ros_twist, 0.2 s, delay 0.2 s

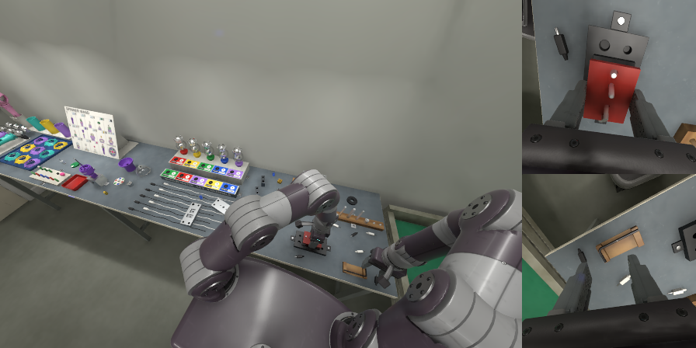R 326 -301 130, 0 1 -100, 18 98 1, 50. L 384 -74 62, -1 0 -100, 99 11 -1, 58. Base. Camera 14 28 869, 60 26 -76, 39 -92 0

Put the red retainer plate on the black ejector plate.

right_twist: {linear: {x: 0.000, y: 0.000, z: 0.000}, angular: {x: 0.00, y: 0.00, z: 0.00}}
right_gripper: {position: 0.050}
left_twist: {linear: {x: 0.000, y: 0.000, z: -0.021}, angular: {x: 0.00, y: 0.00, z: 0.00}}
left_gripper: {position: 0.047}
cmd_vel: {linear: {x: 0.000, y: 0.000}, angular: {z: 0.00}}
